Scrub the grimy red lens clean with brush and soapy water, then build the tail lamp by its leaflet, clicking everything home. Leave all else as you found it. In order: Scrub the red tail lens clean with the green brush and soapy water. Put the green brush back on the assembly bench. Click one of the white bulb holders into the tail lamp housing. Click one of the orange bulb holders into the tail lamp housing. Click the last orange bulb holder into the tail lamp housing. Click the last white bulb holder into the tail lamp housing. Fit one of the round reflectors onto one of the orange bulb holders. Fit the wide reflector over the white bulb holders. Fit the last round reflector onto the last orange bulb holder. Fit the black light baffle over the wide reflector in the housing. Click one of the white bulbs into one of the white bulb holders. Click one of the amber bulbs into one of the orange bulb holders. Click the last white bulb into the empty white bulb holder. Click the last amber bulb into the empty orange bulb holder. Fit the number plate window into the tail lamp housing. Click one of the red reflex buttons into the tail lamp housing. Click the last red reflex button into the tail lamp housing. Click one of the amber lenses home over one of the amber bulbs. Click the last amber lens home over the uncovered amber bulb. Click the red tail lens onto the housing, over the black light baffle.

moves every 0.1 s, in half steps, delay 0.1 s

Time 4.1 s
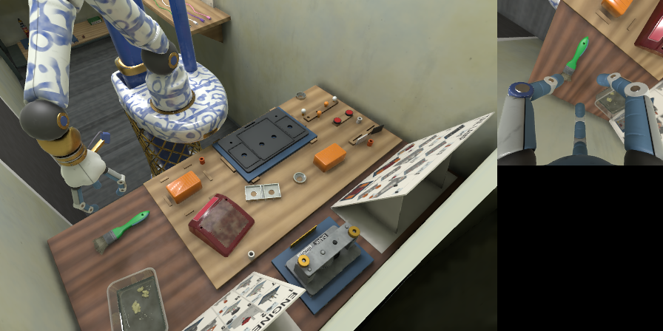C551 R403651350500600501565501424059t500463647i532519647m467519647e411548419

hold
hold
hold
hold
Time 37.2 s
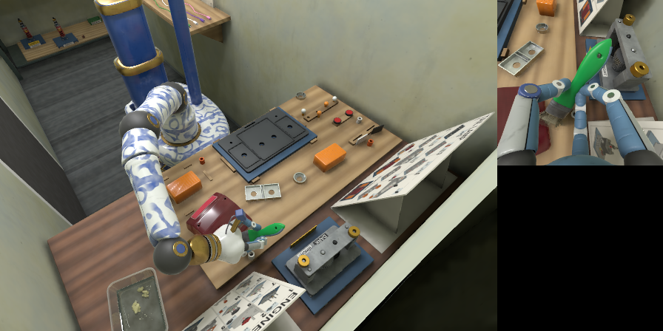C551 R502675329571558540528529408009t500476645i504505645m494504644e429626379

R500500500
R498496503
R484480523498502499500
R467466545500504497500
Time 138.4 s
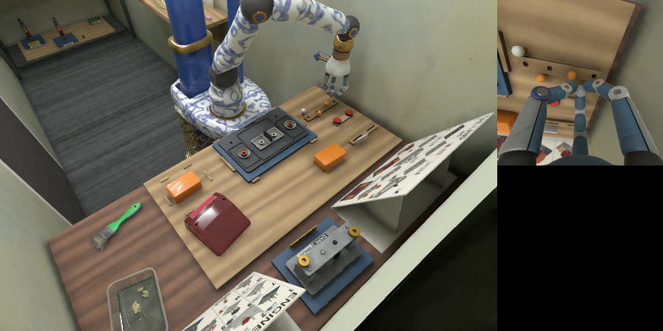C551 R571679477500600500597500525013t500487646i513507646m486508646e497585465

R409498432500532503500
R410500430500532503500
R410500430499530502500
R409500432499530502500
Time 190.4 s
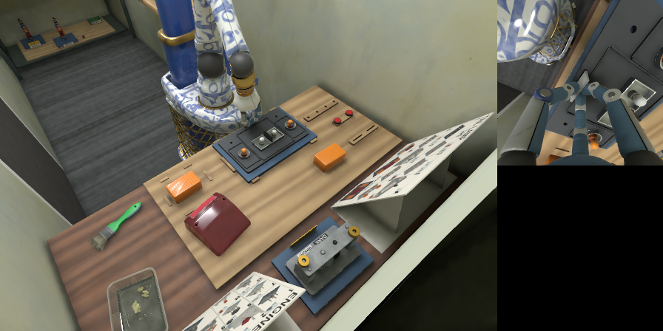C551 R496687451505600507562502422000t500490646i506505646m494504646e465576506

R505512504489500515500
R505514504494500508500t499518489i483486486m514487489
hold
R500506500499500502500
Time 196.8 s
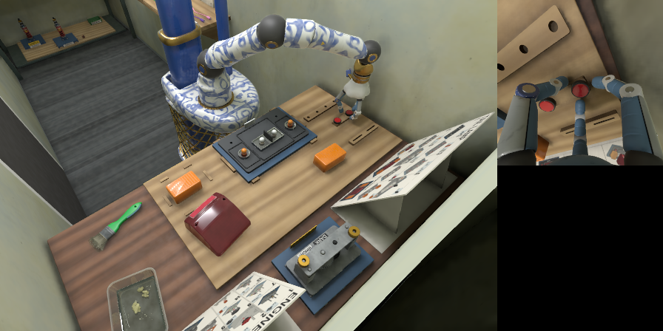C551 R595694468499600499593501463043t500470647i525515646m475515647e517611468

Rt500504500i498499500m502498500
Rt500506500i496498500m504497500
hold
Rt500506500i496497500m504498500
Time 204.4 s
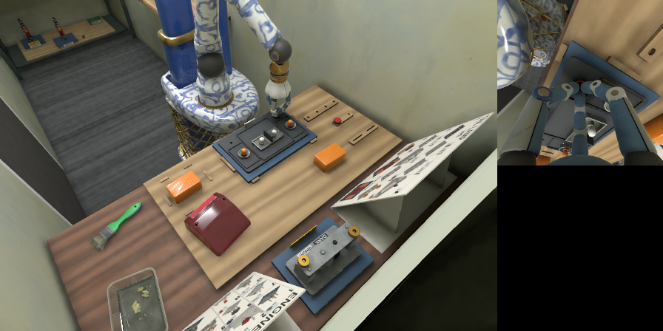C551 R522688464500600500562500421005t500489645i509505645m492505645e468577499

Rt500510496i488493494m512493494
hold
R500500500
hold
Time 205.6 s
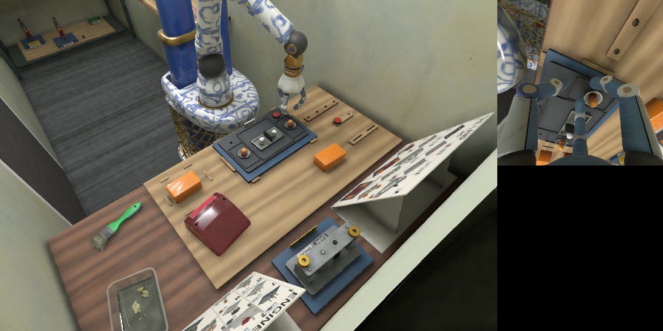C551 R542680461499600501547501412042t500471646i525514646m475515647e475580486

R611500486498528499500
R613502488498530499500
R611508486498528499500
R607516489500528497500
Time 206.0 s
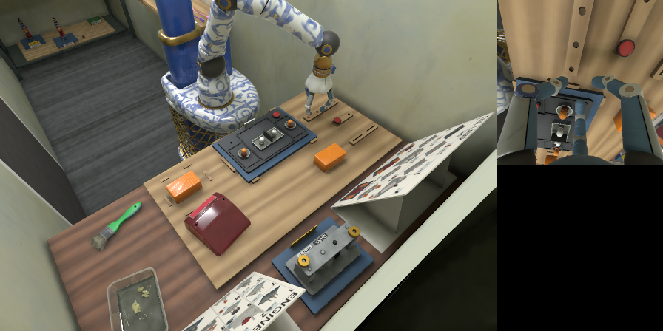C551 R565681459498600500528501404043t500471646i525514646m475515647e492590473

R597524489500526497500
R570532492498518499500
R541534495498510499500
R518522498
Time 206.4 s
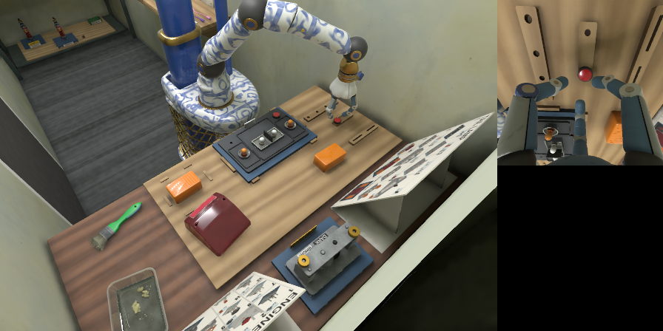C551 R580686457498600500515501401043t500471646i525514646m475515647e506600470

hold
hold
hold
hold
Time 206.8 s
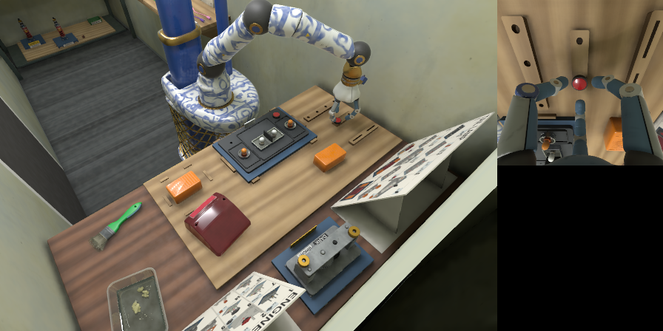C551 R582688457499600500514500401043t500471646i525514646m475515647e506600470

R497512500
R496524499
R497528500
R499522502
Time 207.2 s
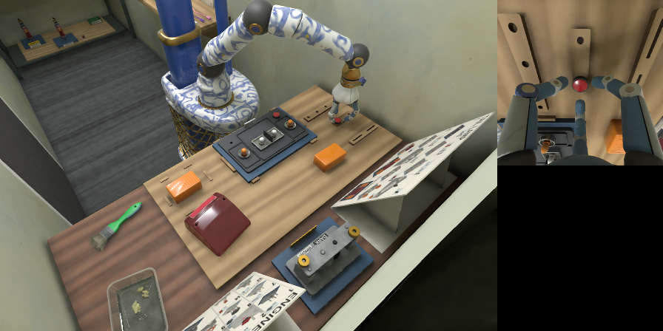C551 R581691457499600500514500401043t500471646i525514646m475515647e507601469

R499512502
R500502500500500497500
hold
hold
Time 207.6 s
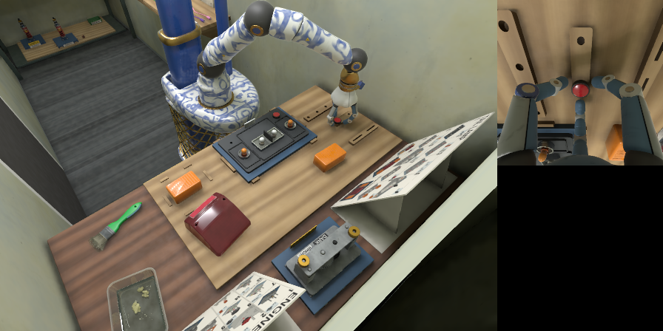C551 R581693457500600500514500401043t500471646i525514646m475515647e506601469

R500500500t500502500i498499500m502498500
Rt500505500i496498500m504497500
Rm504497500
Rt500505500i496498500m505498500
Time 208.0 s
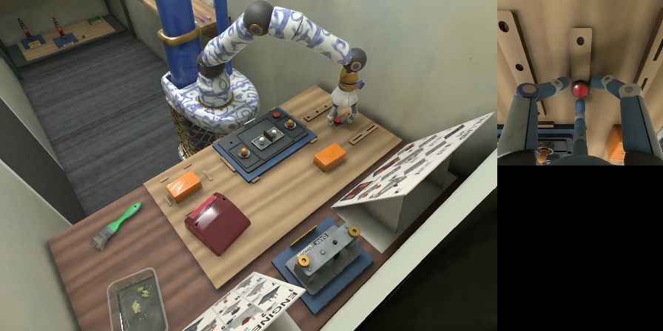C551 R581694457500600500514500401035t500475646i523513646m478513647e506601469

Rt500505500i496498500m505498500
Rt500505500m505498500
Rt500505500i496498500m504497500
Rt500501500i499500500m501499500
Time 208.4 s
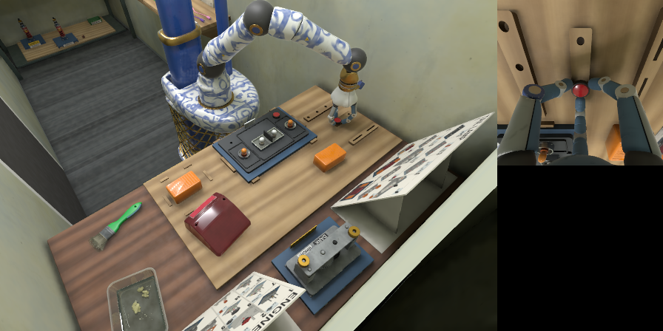C551 R581693457500600500514500401027t500479647i520511647m482511647e506601469

Rt500503498i495497498m505496497
Rt500506497i491495496m509494495
R500498500t500509496i489493495m512493494
R500480500i490494495m511494495
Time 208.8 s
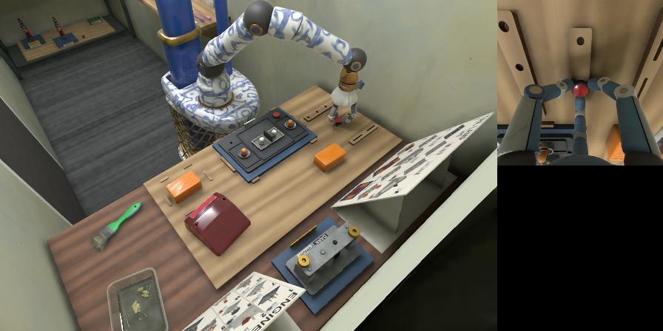C551 R581693457500600500514500401025t500480646i519510646m482510646e506601469

R496460499e488490499
R482440494500498500500
R464430489502496501500
R437434484502492501500
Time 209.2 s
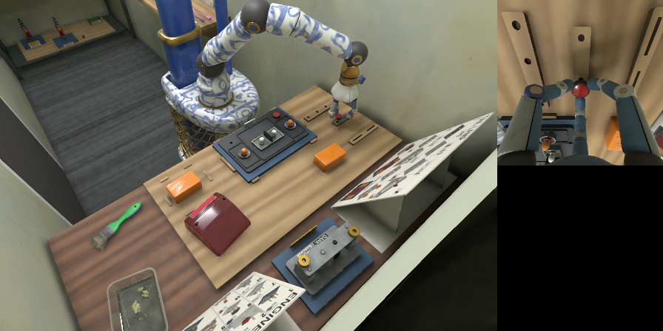C551 R579684456500600500515500401025t500480646i519510646m483510646e501596470

R416448479500488500500
R401466473500484500500
R397480472500484503500
R394492473500484503500
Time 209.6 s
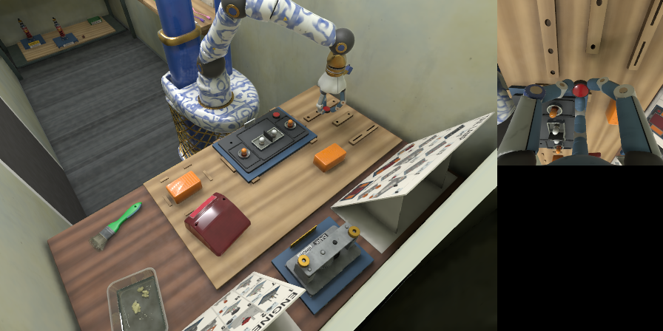C551 R558674451500600500525500403025t500480646i519510646m483510646e485586475

R396496474502486501500
R394498473502486501500
R394500473500484503500
R394500473500484503500
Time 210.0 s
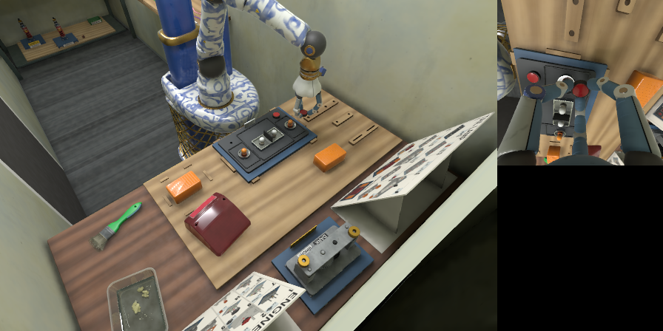C551 R539674446500600501534500406025t500480646i519510646m483510646e472580485

R396500474502484501500
R396500474500486500500
R396500474499486502500
R395500471500484503500
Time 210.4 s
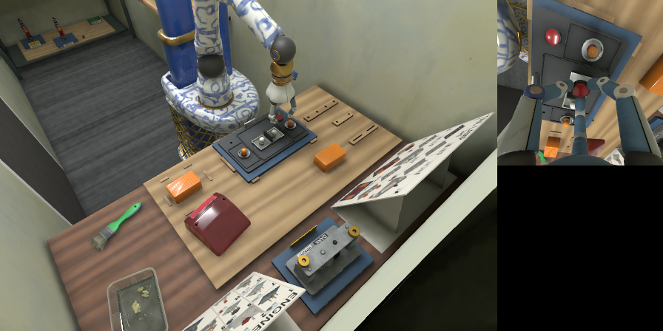C551 R514674439501600501546500411025t500480646i519510646m483510646e466577496

R395502471500484503500
R397508472499484502500
R398516473499484502500
R403530474500486503500
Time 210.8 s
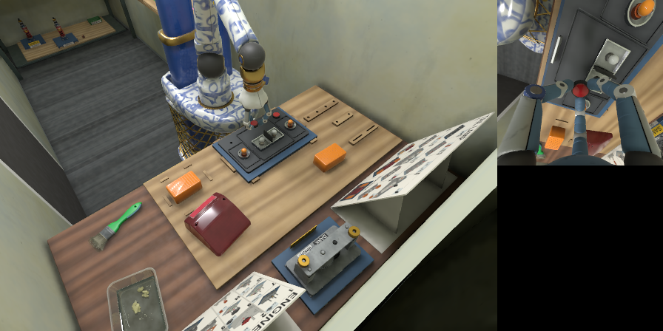C551 R492676433501600501556500417025t500480646i519510646m483510646e464576500

R415540478500488503500
R442546485
R471542492499496502500
R491526496
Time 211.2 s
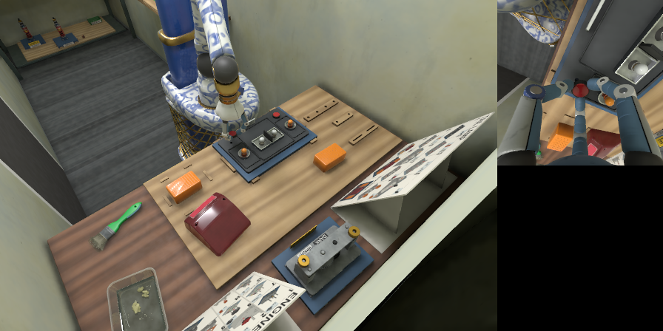C551 R480683430501600501560501420025t500480646i519510646m483510646e462577495

R498510499i489496495m510494495
hold
hold
R500506503501500498500
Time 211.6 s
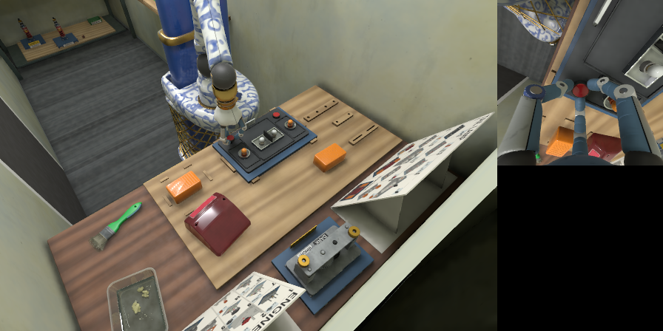C551 R479686430500600501561500421025t500480646i518511646m482510646e462577494

R500512503502500497500
R498514499
R498510496i490494495m511495495
R500508497
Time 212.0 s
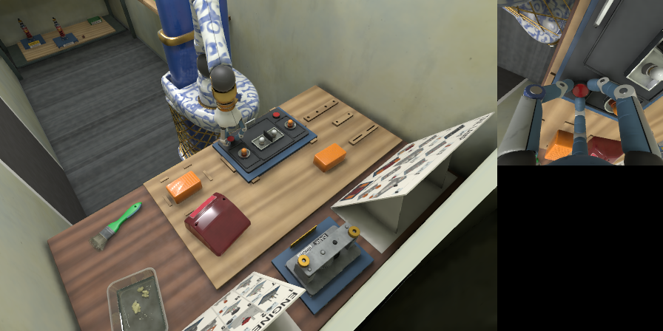C551 R479688430502600502561501421025t500480646i518511646m482510646e462577492

R502508501
hold
hold
hold
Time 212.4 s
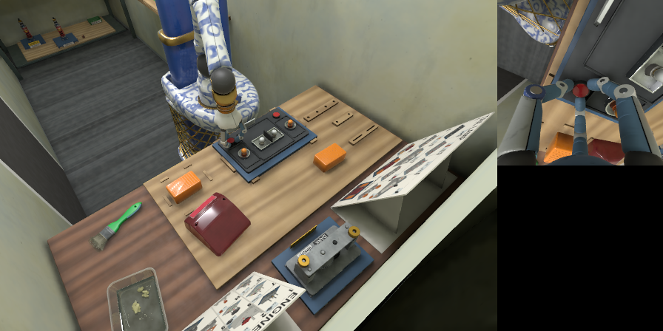C551 R479689430502600502561500421025t500480646i518510646m483510646e462577492

Rt500504498i495497498m505497498
Rt500501500i499500500m501500500
Rt500499500i501500500m499500500
Rt500498500i501501500m499501500
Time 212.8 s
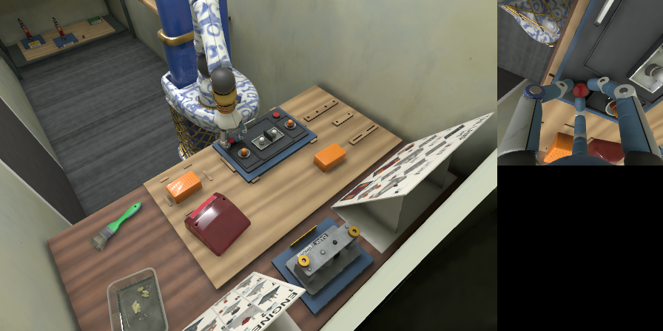C551 R479689430502600502561500421027t500479646i519511646m482511647e462577492

Rt500498500i502501500m498501500
Rt500497500i502501500m498501500
Rt500497500i503502500m497502500
Rt500496500i502501500m497502500
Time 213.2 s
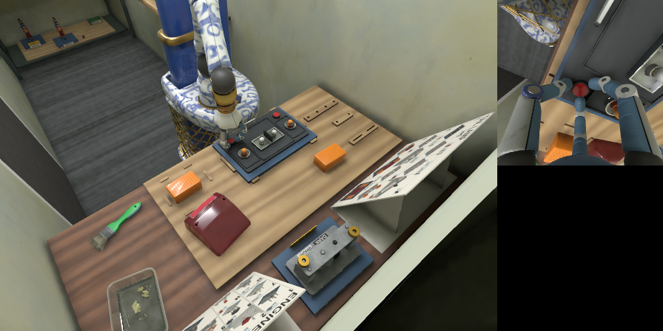C551 R479689430502600502561500421032t500477647i521512646m480512647e462577492

hold
hold
R500492500
R500478500i501501500
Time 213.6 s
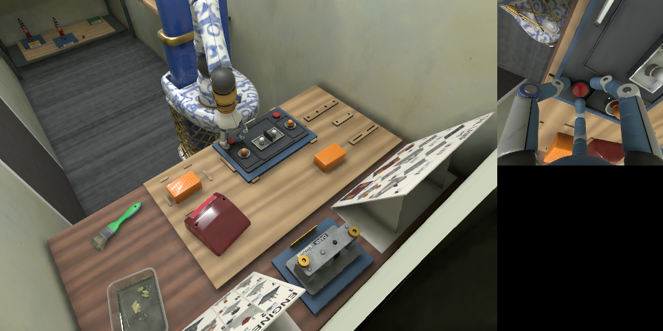C551 R479689430502600502561501421037t500473647i523513646m477514647e462577492

R500476500
R500486500
hold
hold
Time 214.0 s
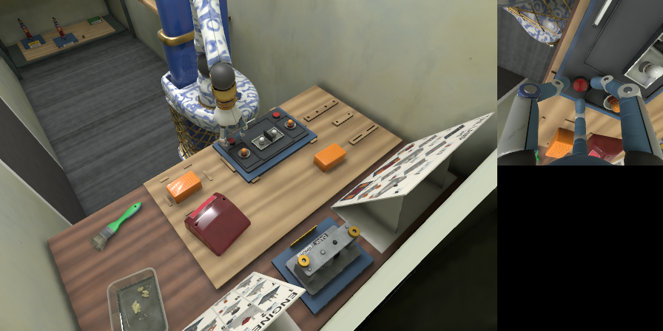C551 R479686430502600502561500421038t500473647i524514646m477514647e462577494

R500500500t500503500i498499500m503498500
Rt500508500i493496500m508495500
Rt500512500i490494500m511494500
Rt500512500i490494500m511493500
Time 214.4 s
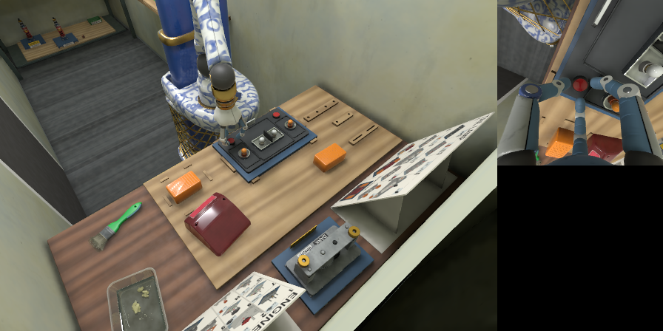C551 R479686430502600502561500421029t500478647i520512647m481511647e462577494

Rt500505500i491495500m505497499
Rt500505500i495497500m504497499
Rt500502499i497498498m504498498
Rt500509496i490494494m512493494
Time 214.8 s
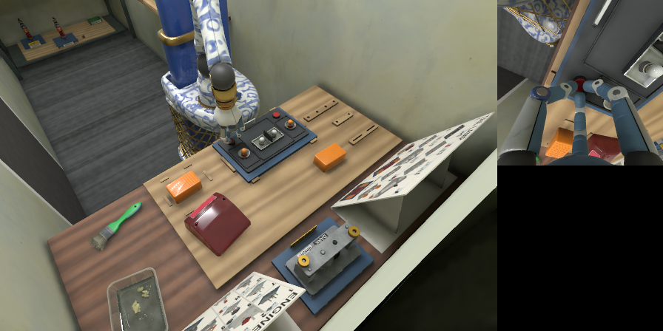C551 R479686430502600502561500421008t500488647i511506646m490506646e462577494

Rt500502499i497498499m503499499
R500508500500500503500t500507497i491495496m507496496
R503518500t500506497i491495495m507496495
R503522500t500498502i502502502m497502502
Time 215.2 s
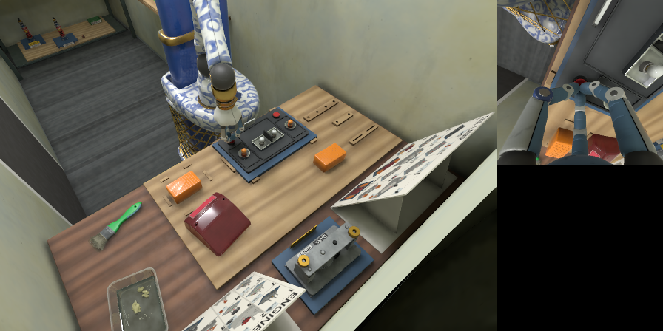C551 R479687430500600502561502421000t500492645i506503644m494503644e462577493

R501522498t500497502
R501530498t500498501i501501501m499501501
R501534498500500500500t500502499i496498498m504498498
R500536500t500505498i492496496m508496496
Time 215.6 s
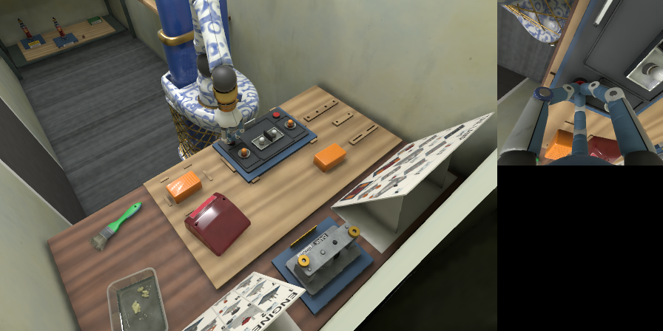C551 R479688430500600501561501421000t500492644i506503644m494503644e462577492

Rt500510496i487493493m513493493
R501502496t500511495i485491491m515491491
hold
hold
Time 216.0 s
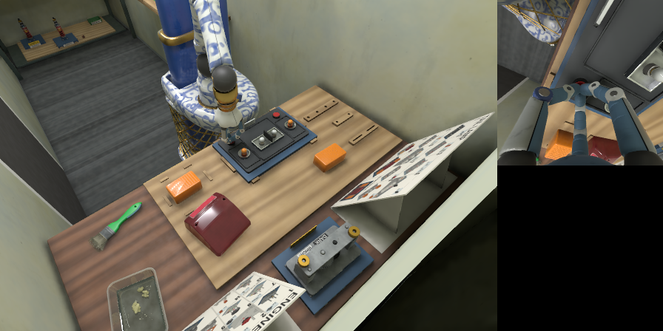C551 R479688430500600502561502421000t500493644i506503644m494503644e462578492

hold
hold
R500500500
Ri486492490m513492490
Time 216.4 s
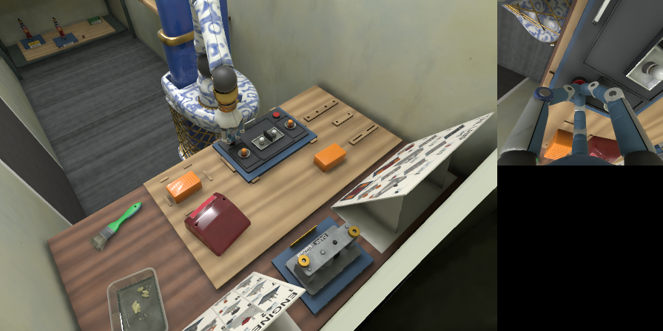C551 R479688430500600502561501421000t500493644i506503644m494503644e462577492

R500494500t500509495i487493491m513493491
R500478500t500496500i499500498m501500498
R506462499500496500500t500474503i522513503m478513503
R529458494500484500500t500464503i535521503m465521503
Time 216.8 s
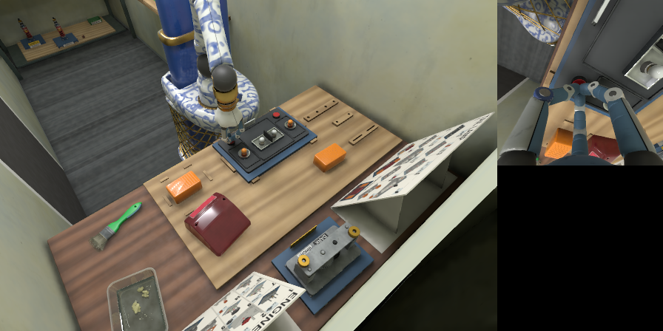C551 R480685430500600502561501421000t500490644i507503644m493503644e462577495

R558462485500472500500t500465502i534520503m466520503
R581474477500460500500
R592484475500452500500
R596492473498448499500
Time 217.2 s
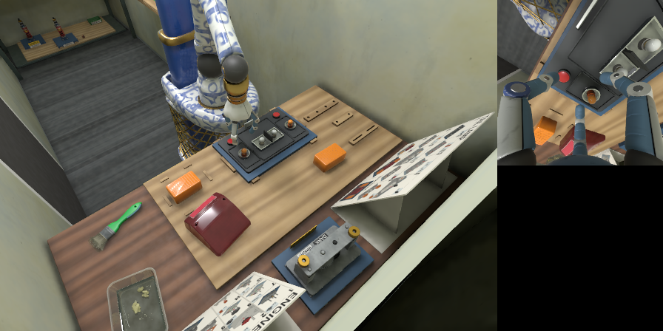C551 R493678426499600502578502437078t500452647i541523647m459523647e464578490

R599496473498448499500
R599500473498450499500
R599500473500450500500
R598500474498450499500
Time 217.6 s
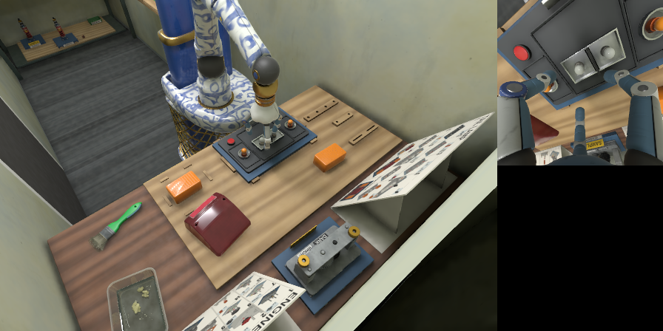C551 R513677421499600501596502471082t500451647i542524647m458524647e469582476

R598502474500448497500
R598500474500448497500
R599502473500450497500
R599504475498450499500
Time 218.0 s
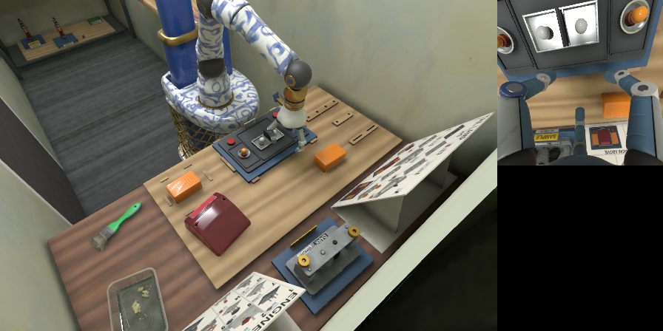C551 R537677414499600501599501513082t500451647i542524647m458524647e477590463

R598506474498450499500
R595510475498450499500
R586516476500454497500
R565522482500466497500
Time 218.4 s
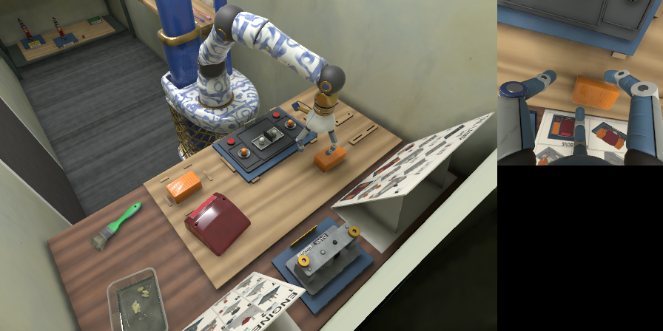C551 R555679410498600501590501544082t500451647i542524647m458524647e491603453

R540524489498480499500
R519516494498490499500
hold
hold
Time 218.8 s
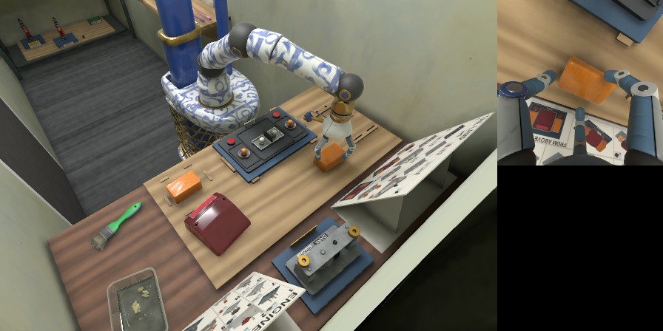C551 R562683408499600501583500556082t500451647i542524647m458524647e495608450

hold
hold
R500502500
R499516502498500499500
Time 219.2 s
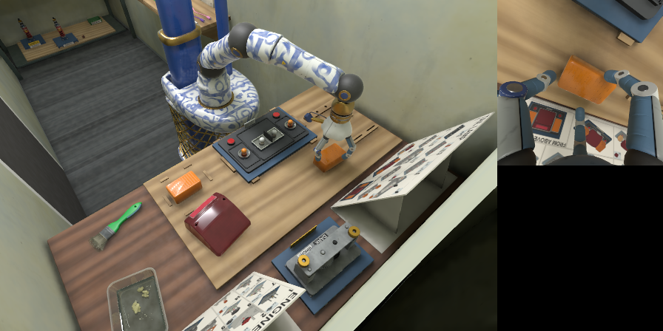C551 R562683408499600501583500556082t500451647i542524647m458524647e495608450

R496532502e493504490
R497536500500498500500
R498532499
R500518500
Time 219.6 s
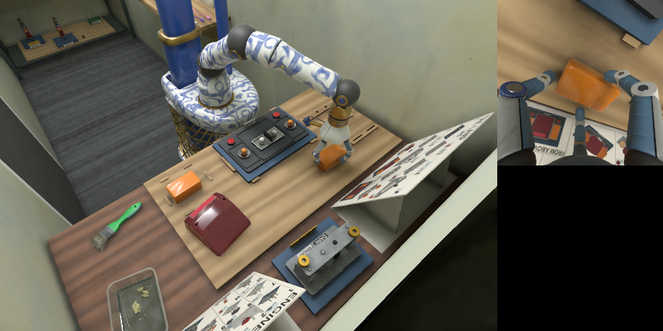C551 R562689408499600500582500557082t500451647i542524647m458524647e494609449

R499506502
hold
R500500500
Rt500503500i498499500m502499500
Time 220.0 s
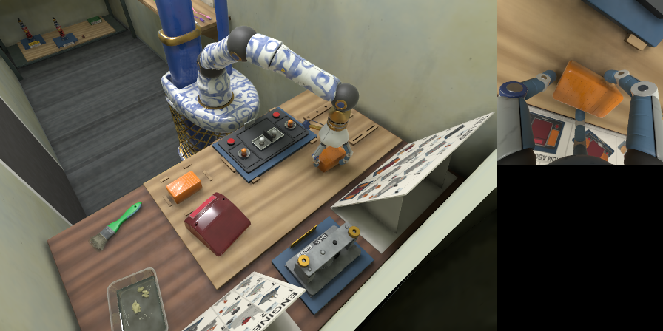C551 R562690408499600500582500557082t500451647i542524647m458524647e494609448

Rt500505500i496498500m504498500
hold
Rt500505500i496498500m504498500
Rt500505500i495497500m504497500
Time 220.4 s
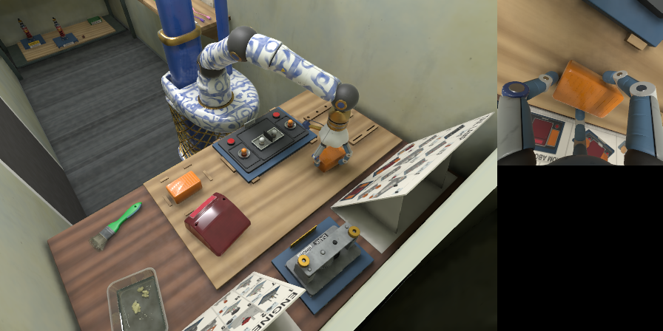C551 R562690408499600500582500557073t500456647i539523647m461522647e494609448

Rt500506500m504497500
Rt500506500i495497500m505497500
Rt500503500i495497500m505498500
Rt500503499i496498499m504498499
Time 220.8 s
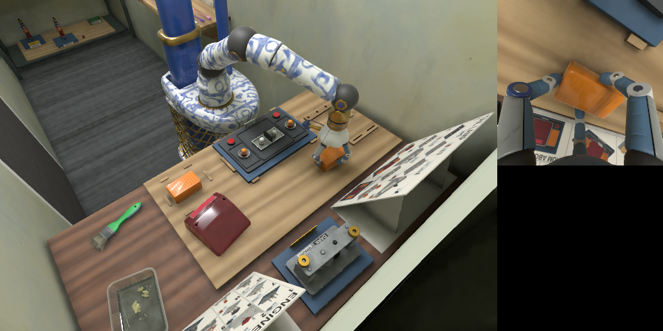C551 R562690408499600500582500557065t500461647i536521647m464520647e494609448

Rt500509497i490494497m510494497
Rt500514496i483490495m517490495
Rt500514496i482490494m518490494
R500494500m517490495
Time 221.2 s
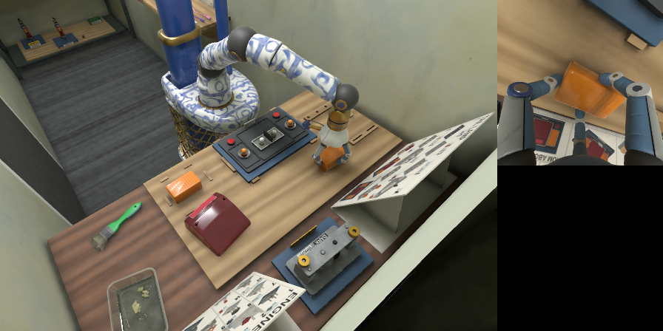C551 R562690408499600500582500557062t500463646i534520647m466520646e494609448

R499476502500502500500
R495452506500506500500
R486434522500520500500
R475426538500538500500
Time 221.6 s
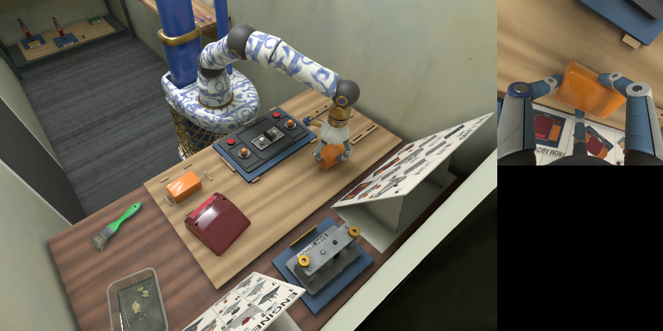C551 R561684409500600500584500554062t500463646i534520646m465519646e492605451

R464438553500552500500
R458458561500562500500
R455476566500566500500
R454486568502568501500
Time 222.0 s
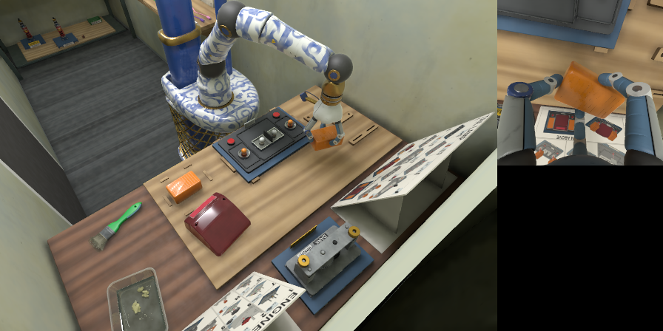C551 R554673420500600499599500517062t500463646i534520646m465519646e485592464

R454492568502568501500
R454498568502568501500
R454500570502568501500
R455502569502568501500
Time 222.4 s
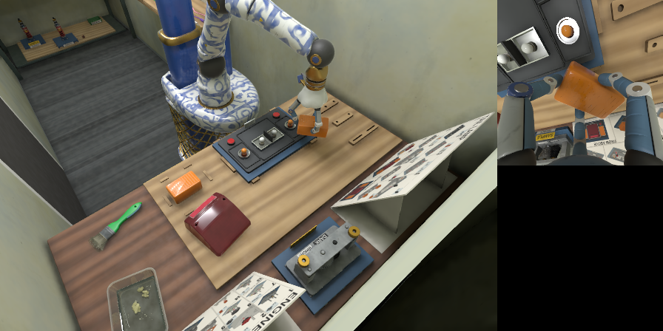C551 R542672437499600499592500462062t500463646i534520646m465519646e478583479

R456504567502566501500
R457506563502564501500
R466510550500550500500m518492495
R477514532500534500500
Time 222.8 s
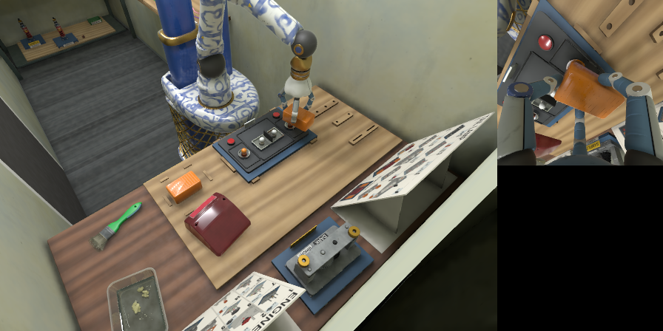C551 R534673449499600499567500425062t500463646i534520646m465519646e472578492

R488510516502518501500
hold
hold
hold
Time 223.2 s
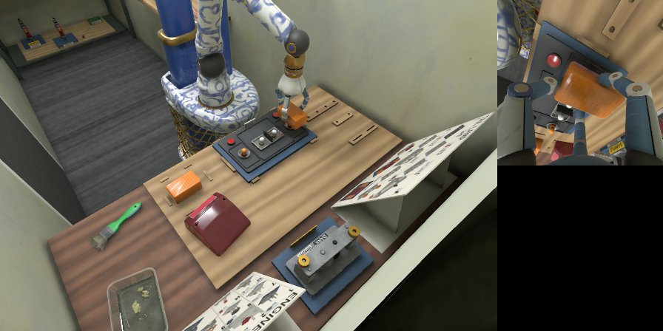C551 R532674451499600500560501420062t500463646i534520646m466520646e472578493

R496508502501498498500
R495518504501496498500
R496530502
R500538500
